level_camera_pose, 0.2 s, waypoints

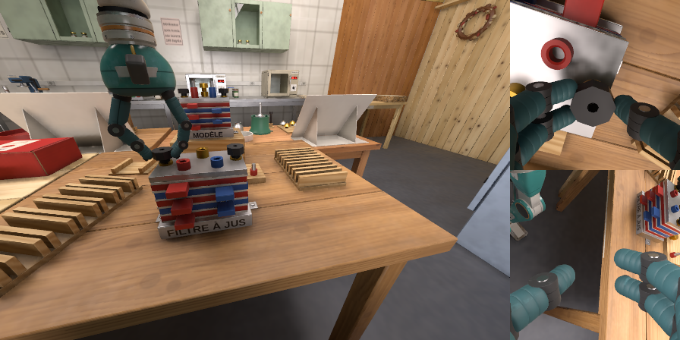R 286 -28 -29, -69 68 25, -28 -57 77, 30, tips 0 -24 145, 12 23 147, -12 23 146. L -164 101 282, 1 100 0, -90 1 -45, 26, tips 0 22 145, 12 -21 147, -12 -22 147. Base. Head 28 27. Camera 253, 0 45 89, 100 0 0
R571493243431568525472443577030t500500500i500500500m500500500 L459525320501600500410501455026t500500500i500500500m500500500 B500500500 E500500

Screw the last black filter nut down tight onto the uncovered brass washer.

L459525320501600500423501437032t500503500i500496500m500497500 E499499
